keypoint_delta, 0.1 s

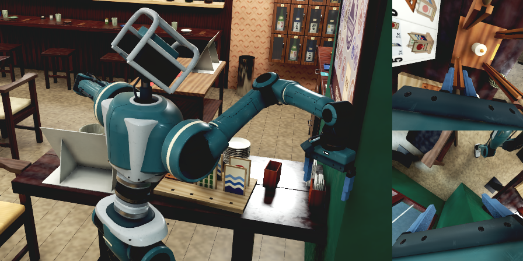R 363 598 980, 0 100 0, -63 0 78, 110. L -238 900 1878, 1 100 1, 22 -1 98, 18. Base. Camera 1800, 1 41 91, 100 -3 0

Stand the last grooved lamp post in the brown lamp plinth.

R500500500 L500505500496500483504500517 B500500500
